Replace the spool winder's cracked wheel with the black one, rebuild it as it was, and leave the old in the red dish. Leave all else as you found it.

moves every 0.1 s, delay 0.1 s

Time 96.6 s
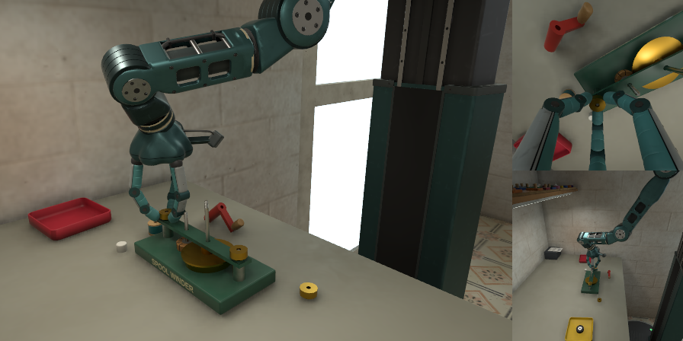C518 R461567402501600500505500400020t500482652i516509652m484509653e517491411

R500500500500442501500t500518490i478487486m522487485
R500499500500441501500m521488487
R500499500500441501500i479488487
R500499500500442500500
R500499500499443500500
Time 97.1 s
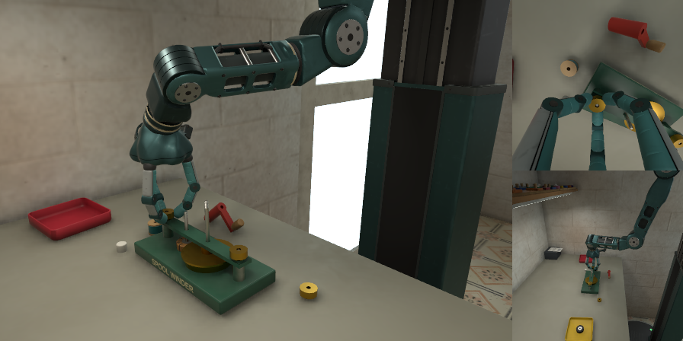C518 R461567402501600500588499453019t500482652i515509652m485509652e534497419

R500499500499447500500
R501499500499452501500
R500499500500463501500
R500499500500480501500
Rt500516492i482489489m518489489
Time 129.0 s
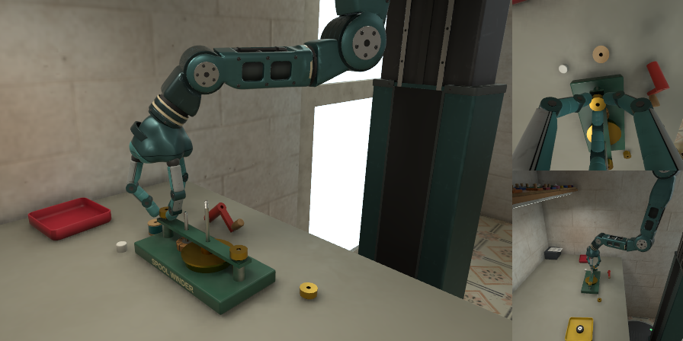C518 R461566402500600500599500513020t500481652i516509652m485509652e541498424

R500498501500518500500t500499500i501500500m499500500
R500498500500535500500t500499500i501501500
R500499500500548500500t500498500i502501500m499501500
R500500500500555500500t500498500i502501500m498501500
R499500499500561500500
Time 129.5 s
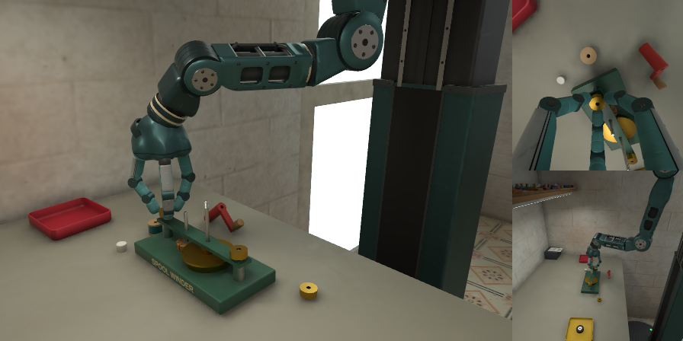C518 R461565402500600500593500462025t500479652i518510652m483510652e536497420

R499500499500563500500m499501499
R499500499500564500500
R499500500500563499500i502501500m498501500
R500500500500563499500t500504500i496498500m502499501
R500500500500564499500
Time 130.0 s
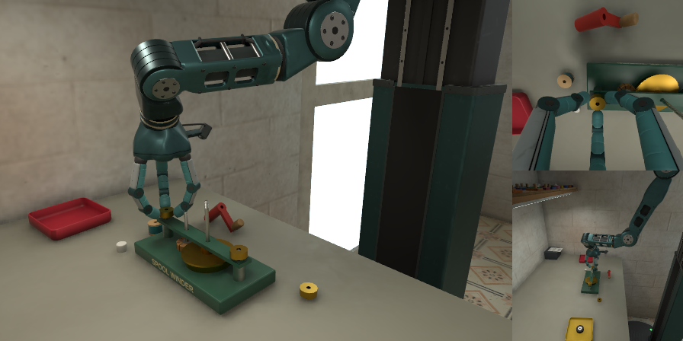C518 R461565402499600500496500400028t500478652i519511652m481511652e519491412

R500500500500554499500
R500500500500531499500t500499500i499500500m504498500
R500501500500501499500m504497500
R500501500500469500500t500503499i495497498m504498498
R501501500500447500500t500507498i491495496m507496496
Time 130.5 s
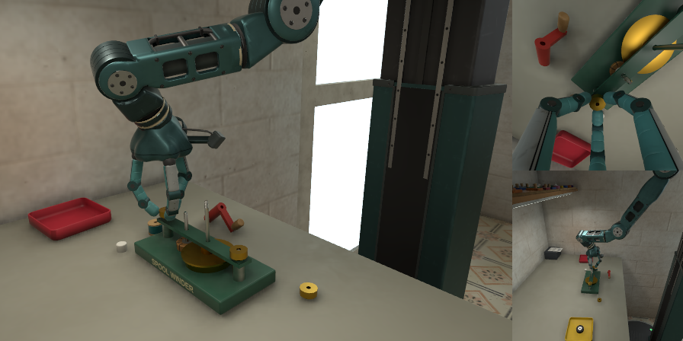C518 R461565402500600500457500410023t500479652i517510653m484509653e512488410

R502501500500438500500t500508497i489494495m507496495
R501500501500436500500t500508497i489494495m508495496
R501500501500436500500t500509496i488493494m509495495
R501500501500436501500
R500500501499436501500
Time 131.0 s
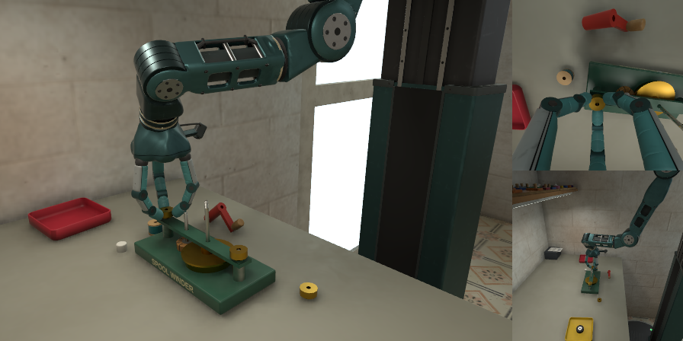C518 R461566401501600500568499427020t500481652i516509652m485509651e531496417

R500500501499439501500
R500500501500445501500
R500500501500450501500t500508497i489494495m508495496
R499499501499464501500t500504498i495497497m504498498
R499498501499482501500t500500499i501500500m499500500
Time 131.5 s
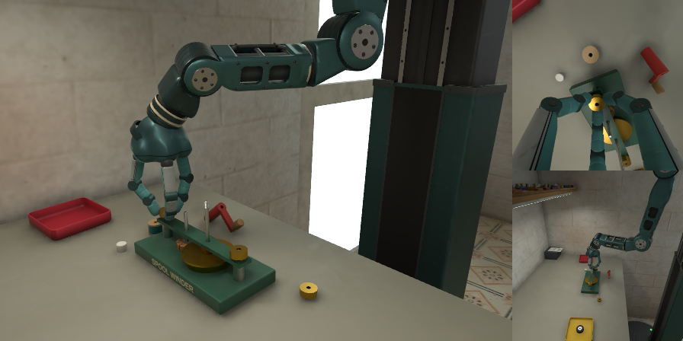C518 R461566402501600501600499508020t500481652i516509652m485509652e540498423

R499498500499506501500t500499500
R499498500499529500500t500499500i502501500m499501500
R499499499499543500500t500498500i502501500m499501500
R499500499500553500500t500497500i503502500m498501500
R500500499500559500500m498501499
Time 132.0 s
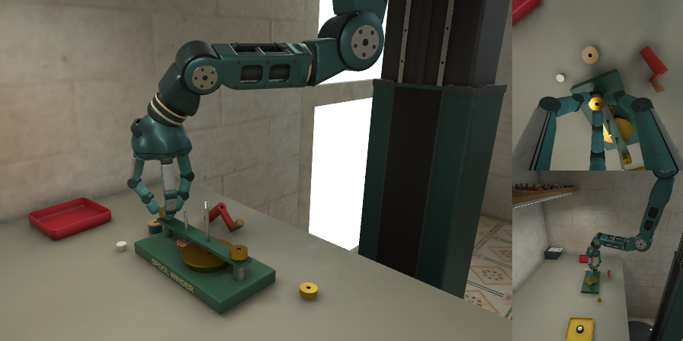C518 R461565402501600500595499470026t500478652i518510653m482510652e537497421

R499499499501563500500i502501500
R499500500501564500500i502501500m498501500
R499500500500564500500
R499500500500563500500t500502500i498499500m500500501
R499500500500563499500t500504500i495497500m503498501
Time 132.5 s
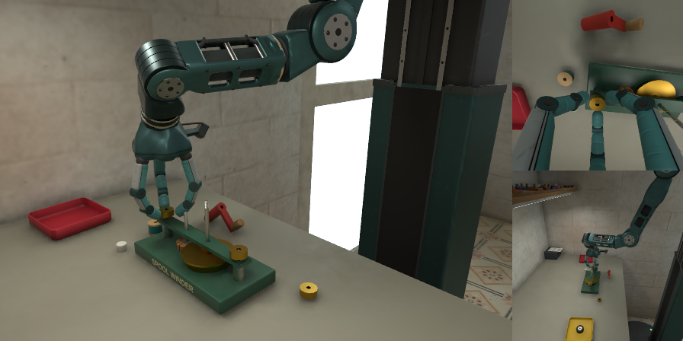C518 R461565402499600499516500401031t500476652i521512653m480511652e520492412

R500500500500561499500
R500500500500541499500t500504500i495497500m504498500
R500501500500515499500t500499500i498499500m505497500
R500501500500481500500t500501499i497498498m503498498
R500501500500454500500t500504498i492495496m506496497
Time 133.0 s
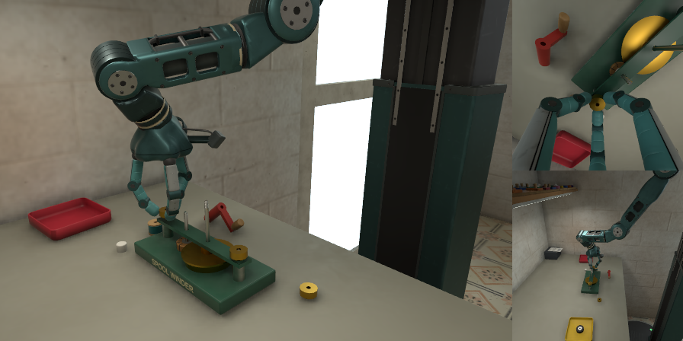C518 R461565402500600500458500409023t500479652i517510653m484509653e511488410

R501501500500439500500t500507497i490494495m507496496
R501500500500436500500t500508497i490494495m508496496
R501500500500436501500t500508497i490494495m509495496
R500500501500436501500i489493494m509495495
R500500500500437501500i489493494
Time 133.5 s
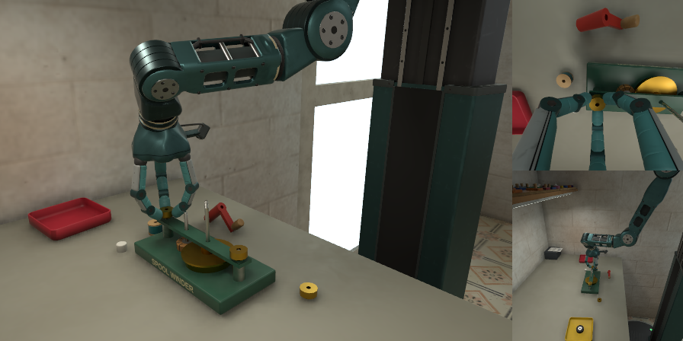C518 R461566402501600500562500421021t500481652i516509652m485509652e530496416

R500500500499438501500i489493494
R500500500499443501500
R500500501499449501500
R499499500500457501500
R499498500500475501500
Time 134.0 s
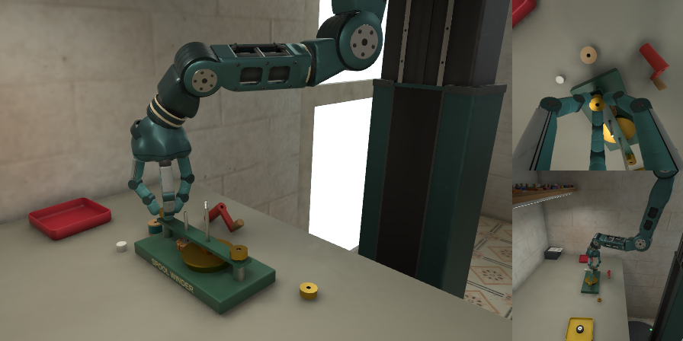C518 R461566402500600500600500505020t500480652i516509652m485509652e540498423

R499497500
R500497500t500506498i492494496m506496497
R500497500500500500500t500505498i493494496m505497498
Ri493494496
Ri493494497
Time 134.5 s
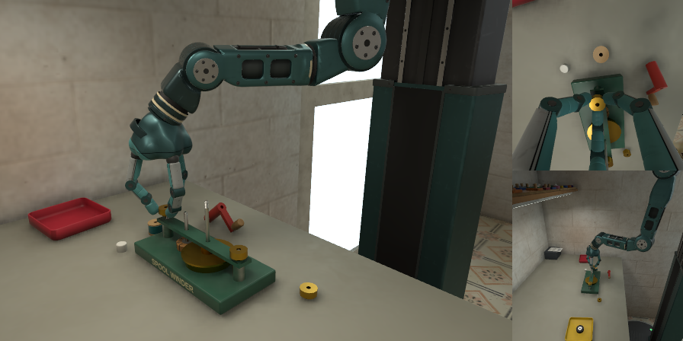C518 R461564402500600500599500513021t500480652i516509652m484509652e541498424

Ri493494496m506496497
Ri493494496m506496497
Ri493494496
Ri493494496
Ri493494496
Ri493494496m505496497
R500498500i493494496m505496497
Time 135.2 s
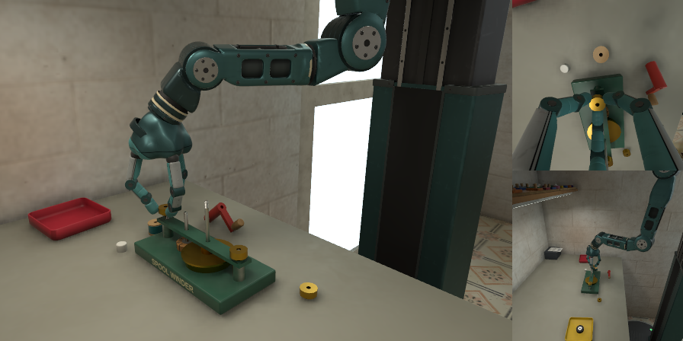C518 R461564402500600500599500513021t500480652i516509652m484509652e541498424

R500491499i493494497m505496498
R499485496i493494496m505496498
R496483486i493494496m505496498
R492487474500499500500i493494496m505496497
R488496461i493494496m505496497
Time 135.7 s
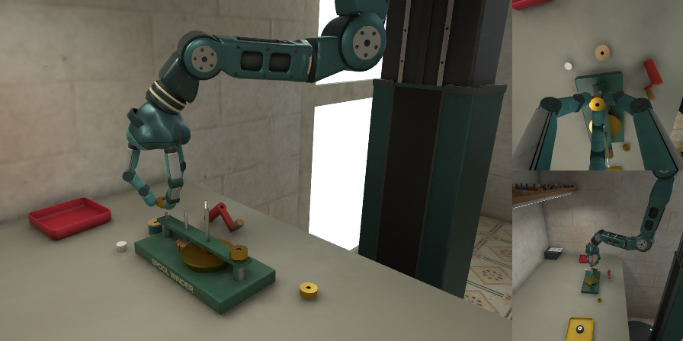C518 R459558396499600500599501513021t500480652i516509652m484509652e539498422

R486507453500498499500i493494496m505496497
R485515449i493493496m506496497
R487522454t500507497i492493495m507495497
R491528467499499501500t500508497i491492495m508494496
R495531480i490491495m508494496
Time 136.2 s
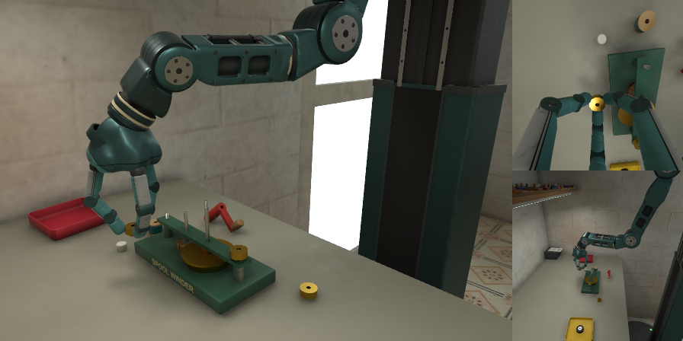C518 R453567374500600500599500516021t500480652i516509652m484509652e525493411

R498527492i490492495m508494496
R499519498500500500500i490491495m508494496
R500510501i491492495m507495497
Rt500506498i493493496m505496498
Ri493493496m505496498
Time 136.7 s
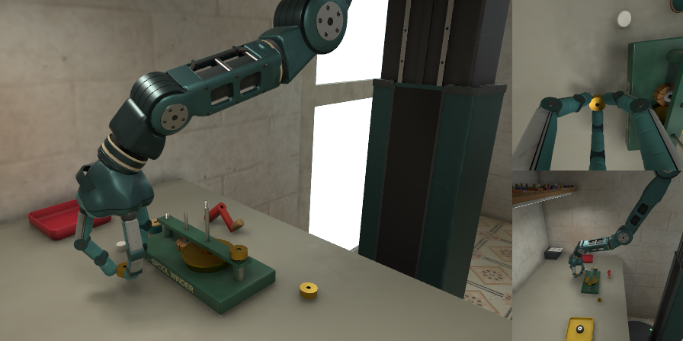C518 R452575372500600500599500516021t500481652i516509653m484509652e520491407

Ri493493496m505496498
Rt500506497i493493496m505496497
Ri493493496m505496497
Ri493493496m505496497
Ri493493496m505496498
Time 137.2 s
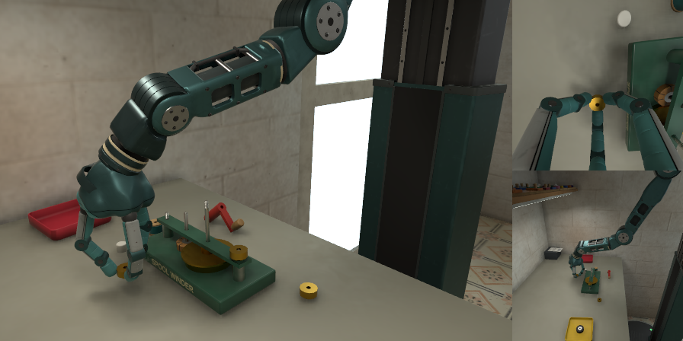C518 R452575372500600500599500516021t500481652i516509653m484509652e520491407

R500502500i493493496m505496498
R500507500i493493496m505496498
R500512500i493493496m505496498
R500513500i493493496m505496498
R500511500t500504498i496496497m503497498
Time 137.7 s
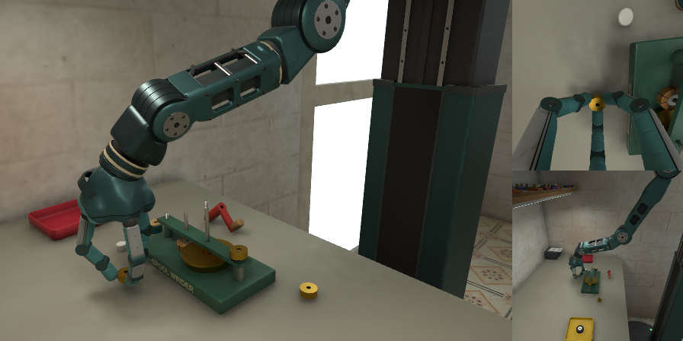C518 R452579372500600500599500516021t500481652i516509653m484509652e518490406

Rt500501500i499499500m501499500
Rt500499500i501500500m499500500
Rt500498500i501501500m498501500
Rt500498500i501501500m498501500
Rt500498500i502501500m497502500
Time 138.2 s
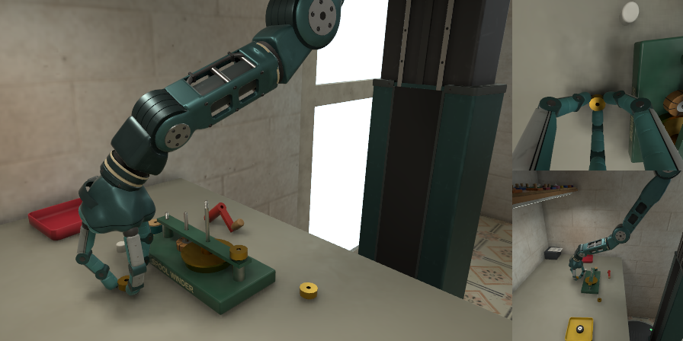C518 R452581372500600500599500516025t500478652i517510653m483510653e517489405

Rt500498500i502501500
Ri503502500m497502500
hold
hold
hold
R500501500
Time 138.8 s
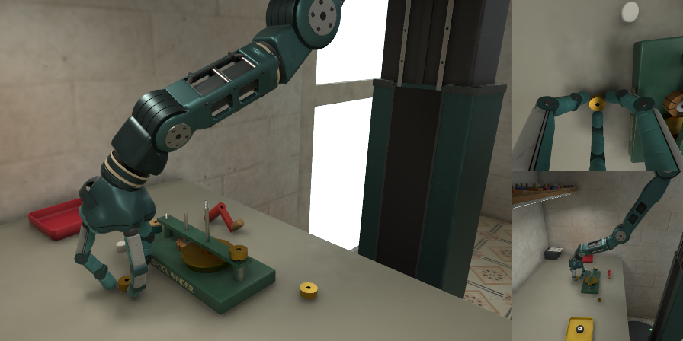C518 R452581372500600500599500516032t500476652i521512653m479512653e517489405

R501501500
hold
hold
hold
R499491500
R499481500
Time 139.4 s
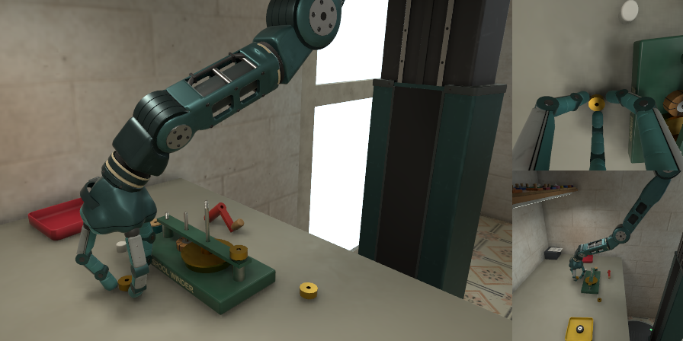C518 R452580372500600500599500516032t500476652i521512653m479512653e518490406

R500466500
R502456500
R505453500500503500500
R509459500500506500500t500498501i501501500m499500500
R516471499500511500500
